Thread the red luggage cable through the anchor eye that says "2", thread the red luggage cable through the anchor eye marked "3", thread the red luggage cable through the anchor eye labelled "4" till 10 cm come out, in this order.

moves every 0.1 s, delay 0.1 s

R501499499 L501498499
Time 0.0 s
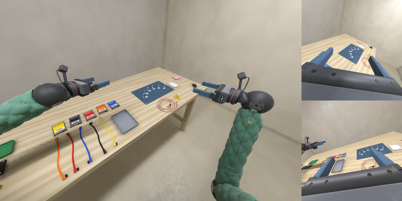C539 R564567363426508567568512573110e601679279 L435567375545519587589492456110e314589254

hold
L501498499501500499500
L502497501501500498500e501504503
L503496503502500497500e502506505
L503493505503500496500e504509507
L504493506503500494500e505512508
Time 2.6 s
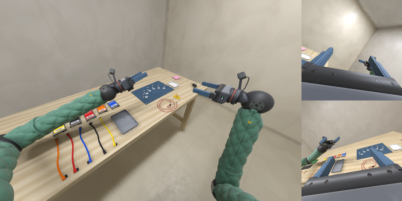C539 R563567363426509567568512573110e601679279 L497561382588470538526463411110e341611303

L557531486496516514500e528494538
L554535486495514516500e529491538
L553539488495513518500e530488539
L547541491495510520500e530487536
L543543493495507521500e531485535
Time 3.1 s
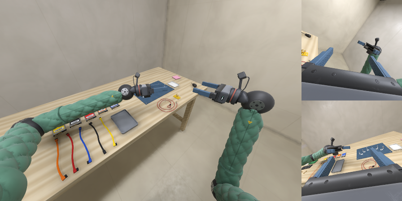C539 R563567362426509567568512573110e601679279 L526579376599496514511461409110e355606323

L538545496496504522500e530483533
L533544500497501522500e530480532
L527542505498499522500e528479529
L522541508499497521500e528478527
L518538511500494520500e528475526
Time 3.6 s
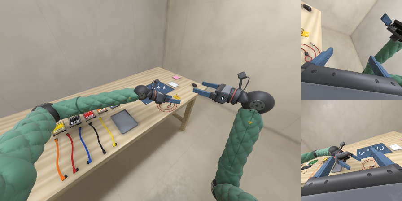C539 R563567362426508567568512573110e600679279 L543602377594534509523461411110e369596339

L513534514501492519500e526473524
L509530517503491518500e524476521
L506525518504491516500e524476519
L504521520505490514500e523477517
L501517521505490511500e522476515
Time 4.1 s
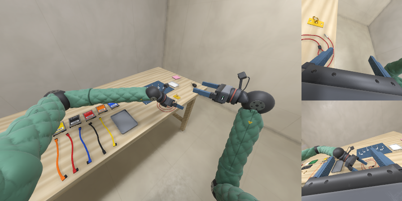C539 R563567362426508567568512573110e600679278 L549620385576560523546475415110e382584351

L500513519506490509500e520478513
L498509520506490508500e518481511
L498506518506491507500e516484509
L498504516506492506500e515486508
L498502514505493505500e513488507
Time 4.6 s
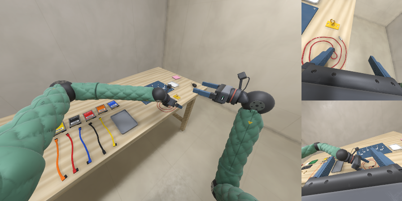C539 R563568362426508567568512573110e600679278 L549626396561567541562491422110e391574357

L498501512505494503500e512488506
L498499509504496502500e508491504
L499498506503497502500e506495503
L498499503e505498502
L499498501
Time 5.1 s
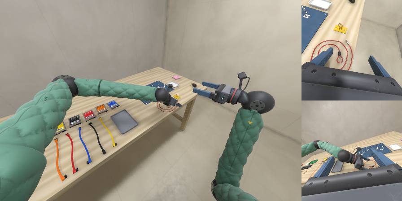C539 R563568362426508567568512573110e600679278 L549627401554567551569500427110e395568359

hold
hold
hold
hold
hold
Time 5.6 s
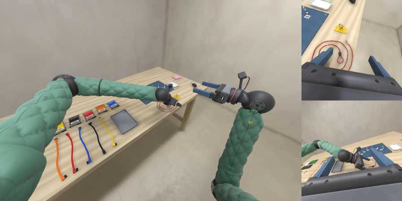C539 R563567362426508567568512573110e600679278 L549627402554567551569500427110e396567360

L498498498
L498497498
hold
hold
hold
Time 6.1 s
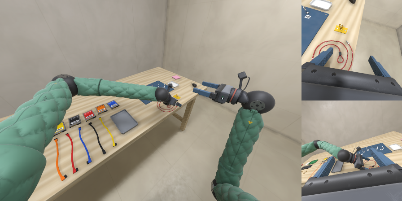C539 R563567362426508567568512573110e600679278 L548626402554567551569500427110e396566359

L502504499501500500460
L504510498501499500460
L506515498500499500460
L507517499500500500460e510513502
L507519499500500500460e511513502
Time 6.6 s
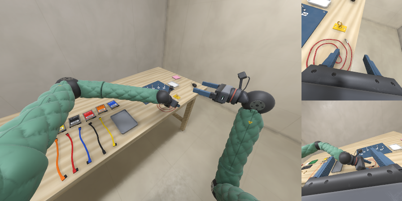C539 R563567362426508567568512573110e600679279 L550631401553567551569500428063e398570360

L507518499500499500461e509516501
L504516498e506516500
L501512499e504511500
L499506499e502506500
L499501499e501503500
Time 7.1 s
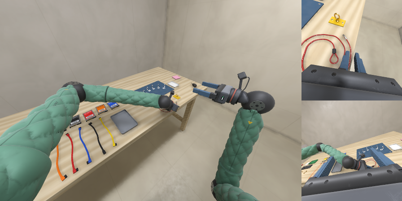C539 R563567362426508567568512573110e600679278 L553640401553567552570500428016e401577360

Le501502500
hold
hold
L500500499
L500501499
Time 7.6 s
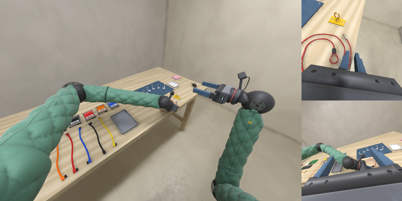C539 R563567362426508567568512573110e600679278 L553640401553567552570500428016e401577360

L499502499
L499502499
L499502499
L499502499
L499502499
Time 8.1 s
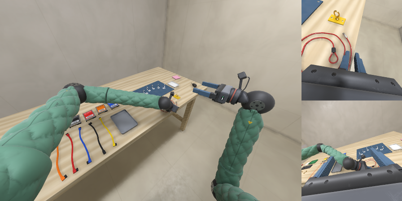C539 R563567362426508567568512573110e600679278 L553642401553567552570500428016e401579360

L499502499
L499498499
hold
hold
hold
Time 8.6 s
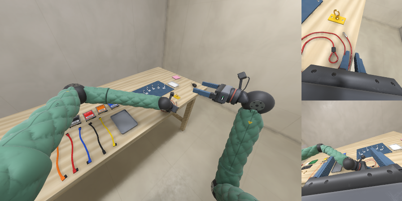C539 R563568362426508567568512573110e600679278 L553643401553567552570500428016e401579360

hold
hold
L500498499500500500484
hold
hold
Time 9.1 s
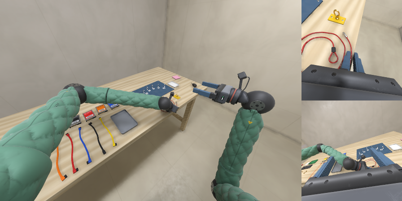C539 R563567362426508567568512573110e600679278 L553643401553567552570500428003e401579360

hold
hold
hold
L498494499
L497488500
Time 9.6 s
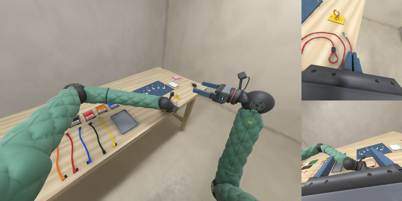C539 R563567362426508567568512573110e600679278 L553643401553567552570500428002e401579360

L495479501501499499500
L494470502e495483501
L491458503501498499500e493475501
L490447504501498499500e490469500
L488439504501497499500e489467499
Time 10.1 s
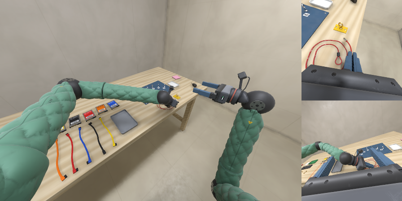C539 R563567362426508567568512573110e600679278 L550628403553566554571500430002e398572360

L487433505501497499500e488463498
Re499501502 L487433505501497499500e490461497
L487430506501497499500e491460496
L487432505501497499500e492463495
L487432505501497499500e492465494
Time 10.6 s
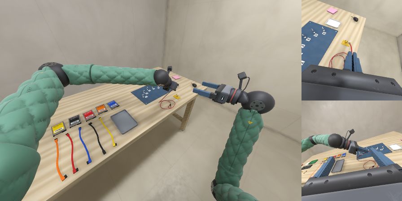C539 R563568362426508567568512573110e600679278 L544594406551564558575500434002e392552358

L486430505502496499500e493465493
L486430505502496499500e493466492
L486432505501497499500e493467491
L486431505501497499500e495468491
L486430505501497499500e495468490
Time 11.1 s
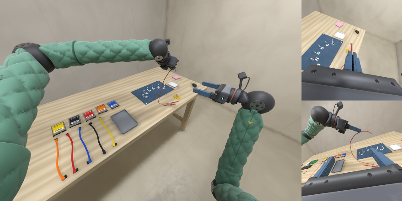C539 R563567362426508567568512573110e600679278 L537559409548562562579500438002e387532354

L487433505502497499500e497471491
L488437505502497499500e498476492
L489442504501497499500e500478493
L491453503501497499500e501482494
L492463502501498499500
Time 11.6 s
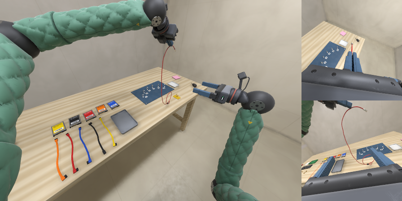C539 R563568362426508567568512573110e600679278 L531527412546560566582500443002e385516349

L494474501
L496484500
L498492500501499500500
L499497499
hold
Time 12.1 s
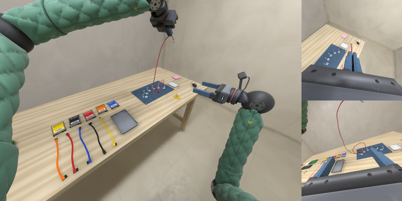C539 R563567362426508567568512573110e600679278 L530518413545559567583500444002e385510346

hold
hold
hold
hold
hold
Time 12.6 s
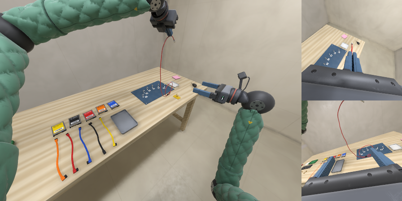C539 R563567362426508567568512573110e600679278 L530518413545559567583500444002e385510346

hold
hold
hold
hold
hold
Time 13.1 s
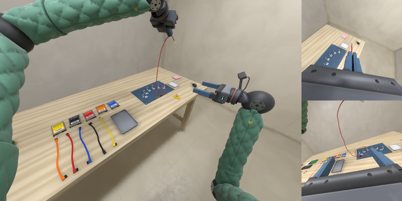C539 R563567362426508567568512573110e600679278 L530518413545559567583500444002e385510346

hold
hold
hold
hold
hold
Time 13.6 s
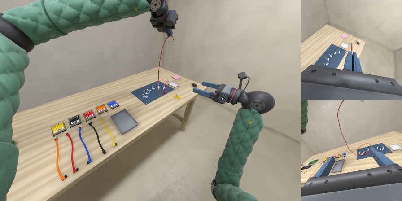C539 R563567362426508567568512573110e600679278 L530518413545559567583500444002e385510346

hold
hold
hold
hold
hold
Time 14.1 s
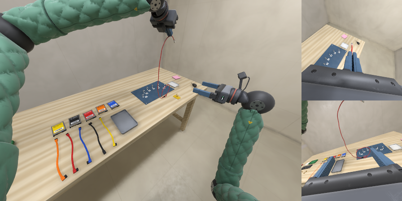C539 R563567362426508567568512573110e600679278 L530518413545559567583500444002e385510346

hold
hold
hold
hold
hold
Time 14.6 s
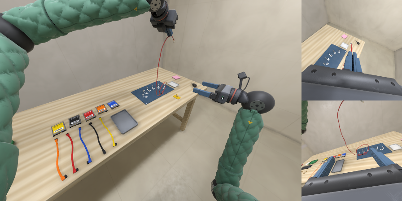C539 R563567362426508567568512573110e600679278 L530518413545559567583500444002e385510346

hold
hold
hold
hold
hold
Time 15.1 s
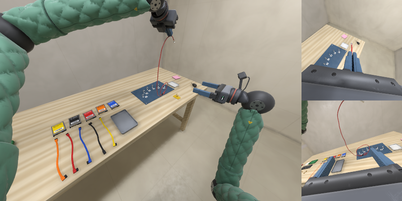C539 R563567362426508567568512573110e600679278 L530518413545559567583500444002e385510346

hold
hold
hold
hold
hold
